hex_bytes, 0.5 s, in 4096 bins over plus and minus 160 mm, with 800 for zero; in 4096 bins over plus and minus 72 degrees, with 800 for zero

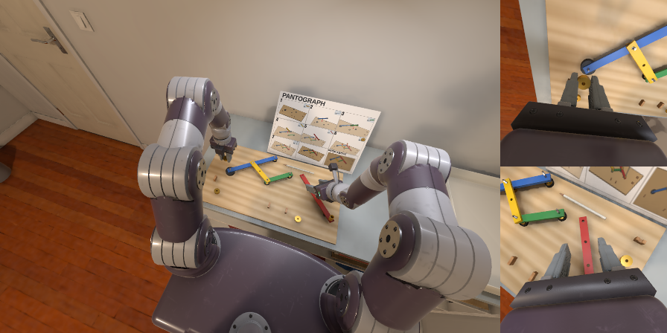R 272 760 396, -23 78 58, 93 0 37, 52. L -105 721 512, 0 100 0, 94 0 -35, 23. Base. Head 19 57. Camera 840, 0 84 54, 100 0 0

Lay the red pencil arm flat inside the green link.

6F581399A7E880681C926800800800800800800FF0800800800800800
